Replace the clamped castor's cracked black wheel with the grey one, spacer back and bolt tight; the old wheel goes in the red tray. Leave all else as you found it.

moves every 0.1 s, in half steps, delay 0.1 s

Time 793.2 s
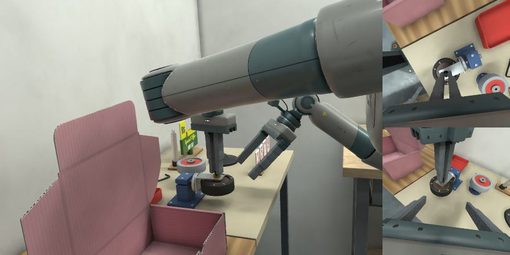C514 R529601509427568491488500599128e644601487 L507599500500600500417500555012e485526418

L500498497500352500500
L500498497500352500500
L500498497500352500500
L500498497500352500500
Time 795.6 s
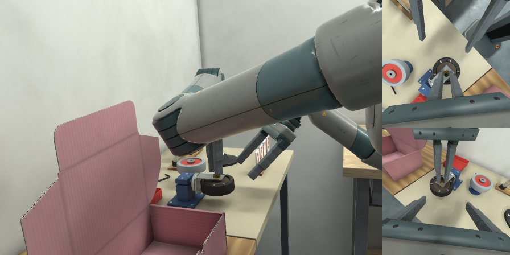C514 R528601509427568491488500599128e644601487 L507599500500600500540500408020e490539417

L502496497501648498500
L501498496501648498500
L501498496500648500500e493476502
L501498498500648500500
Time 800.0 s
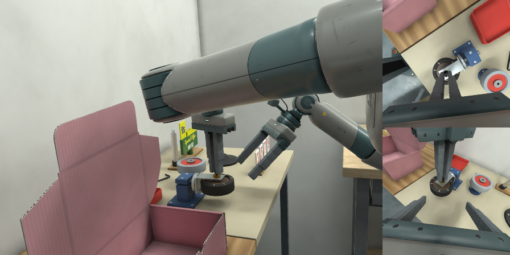C514 R529601509427568491488500599128e644601487 L507598500500600500423500564012e485525418

L500498497500350500500
L500498497500350500500e509526502
L500498497500352500500
L500498497500352500500
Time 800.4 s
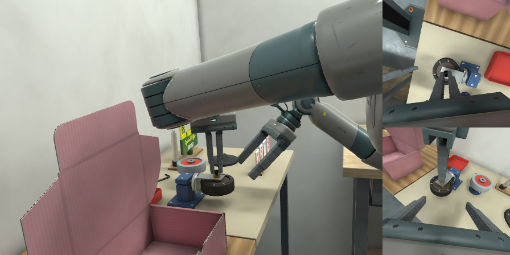C514 R529601509427568491488500599128e644601487 L507598500500600500401500486012e486528417

L500496497500352500500
L500496497499352502500
L500496497499352502500
L500494497500350500500e514532501
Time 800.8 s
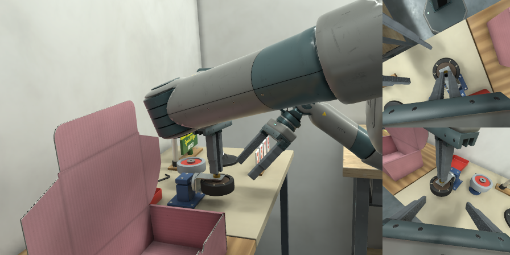C514 R529601509427568491488500599128e644601487 L507598500500600500444500417012e487532417

L500494497500350500500
L500494497500352500500
L502496497500352500500
L502496497499352502500
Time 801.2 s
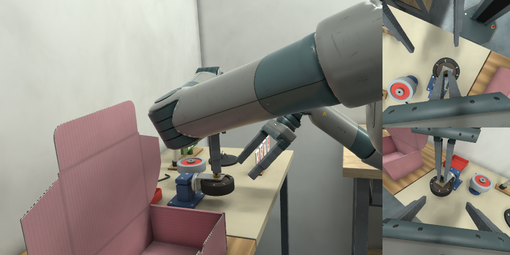C514 R529601509427568491488500599128e644601487 L507598500501600500524500403012e489538417

L504496498499376502500
L502496497500420500500
L502498497500462500500
hold
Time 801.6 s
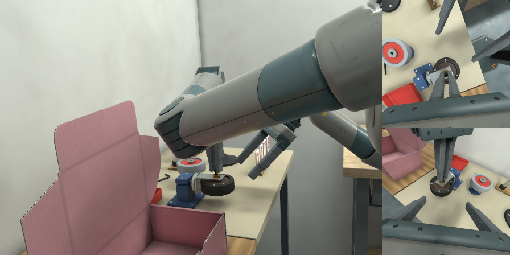C514 R529601509427568491488500599128e644601487 L507597500500600500581500442012e491542417

hold
hold
L502492497
R498498496 L502488497500504500500
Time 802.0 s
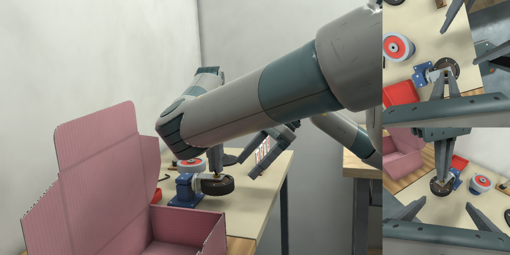C514 R529601509427568491488500599128e644601487 L507598500500600500584500446012e492542417

R474504485 L501480498500518500500
R445512473 L500474497500532500500
R415522460 L500472497500544500500
R398528452 L500472497500548500500e483458502
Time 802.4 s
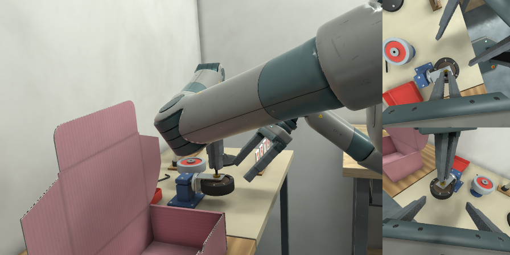C514 R524603507427568491488500599128e640602486 L507595500500600500578500438012e491540417

R400528453 L501472496500550500500e482454504
R416526461 L501470496500550500500
R442522473 L502472497501552498500
R464518485 L504472498500550500500
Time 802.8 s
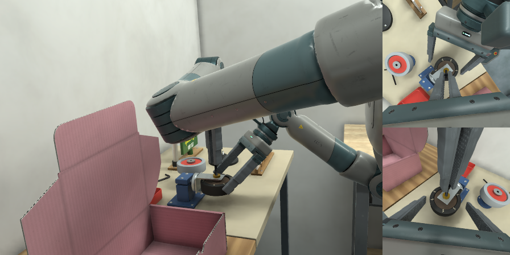C514 R508608501427568491488500599128e626607482 L507590500500600500558500418012e488534418

R480512493 L504476498500542500500
L502482497500532500500e493472502
L501488498500520500500
L500492497
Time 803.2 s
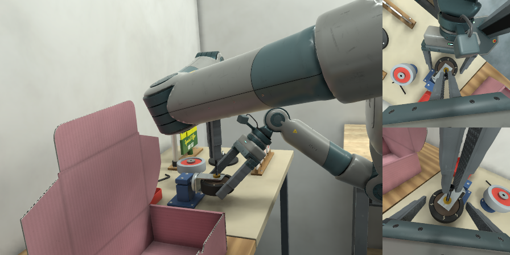C514 R504610500427568491488500599128e622607481 L507587500500600500538500407012e487530418

R502498497
R502498497500500500460
R502498497500500500460
R501498498500500500460
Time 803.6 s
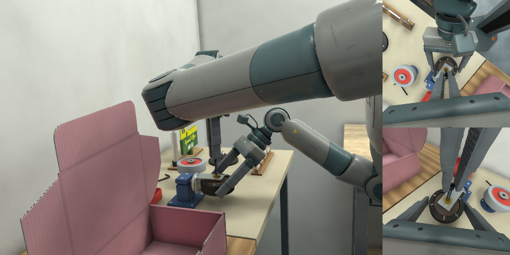C514 R504610499427568491488500599099e622607480 L507587500500600500535500406012e486528418

R501498498500500500490
R501498498500500500490
R501498498500500500490
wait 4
R514498508
R527498521
R546498538e537492521
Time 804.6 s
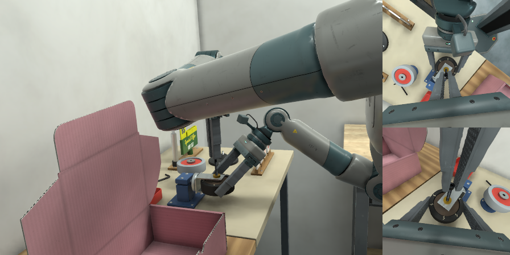C514 R505610500427568491488500599099e623607481 L507587500500600500535500406012e487528418

R558496549
R565494557
R558488562
R520466566501494498500
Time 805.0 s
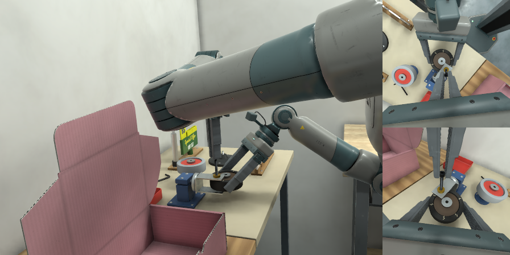C514 R513610507427568491488500599099e631605485 L507587500500600500535500406012e486528418

R475442569500488500500
R438420571500482500500
R421412570500480500500e390458627
R412412566502480501500e382452618
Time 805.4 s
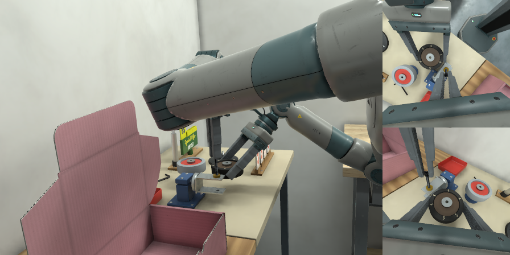C514 R512603518428568487482501598099e628601499 L507587500500600500535500406012e486528418

R404418560502480501500e377448602
R393432544502478501500e372448586
R381450527502476501500e367448565
R372476506502476501500e368456540
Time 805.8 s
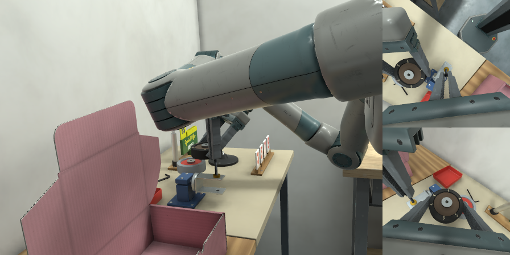C514 R497591529430568478470500596099e608593517 L507587500500600500535500406012e486528418

R368498485502476501500e373464518
R370520466502476501500e381474497
R374534451502478501500e388480482
R380546443502480501500e395482473
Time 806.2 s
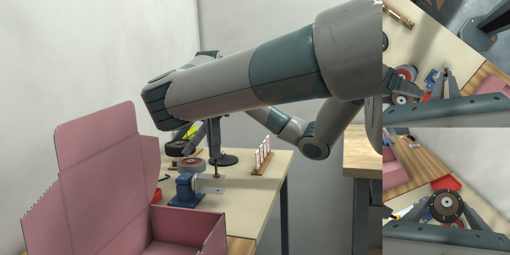C514 R475589529434568469457500590099e588587522 L507587500500600500535500406012e486528418

R382550437502482501500e398482465
R383554436500482500500e398478462
R387554437500482500500e398474462
R406546446502484501500
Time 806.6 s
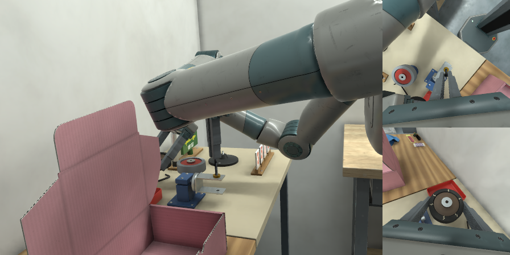C514 R456597520438568461447500585099e571583518 L507587500500600500535500406012e486528418

R428536455502488501500
R458520473
R481508483
hold
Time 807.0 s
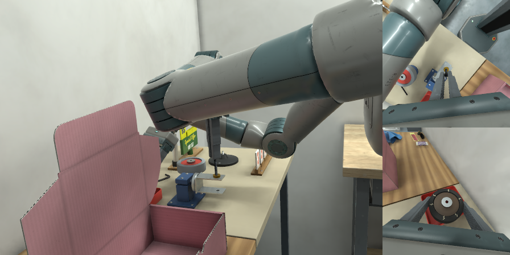C514 R442604513442569456440500580099e559580513 L507587500500600500535500406012e486528418

hold
hold
hold
R496510492
R488522486
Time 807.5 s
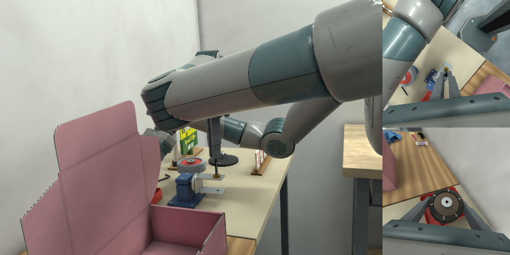C514 R441604512441568457440500580099e558580513 L507587500500600500535500406012e486528418

R480540477
R475550473
R478550476
R485544483
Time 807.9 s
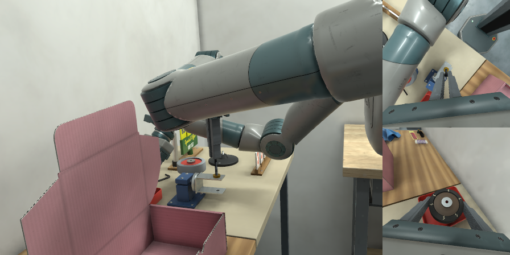C514 R438610510442568456440500580099e557580511 L507587500500600500535500406012e486528418

R493536490
R496532492e488500483
R498526493
R498518493
